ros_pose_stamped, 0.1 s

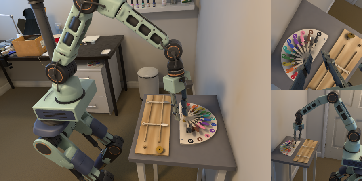R 572 -69 90, 12 -11 -99, -69 -73 -1, 35. Base. Camera 549 -745 648, -20 82 -54, 98 17 -10
pose: {position: {x: 0.5723, y: -0.0694, z: 0.0905}, orientation: {x: 0.926, y: -0.368, z: 0.078, w: 0.027}}
gripper: {position: 0.0354}
base: {forward: 0.0000, left: 0.0000, turn_left: 0.000}

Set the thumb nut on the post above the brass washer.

pose: {position: {x: 0.5611, y: -0.0946, z: 0.0901}, orientation: {x: 0.975, y: -0.179, z: 0.129, w: 0.020}}
base: {forward: -0.0001, left: 0.0000, turn_left: 0.000}
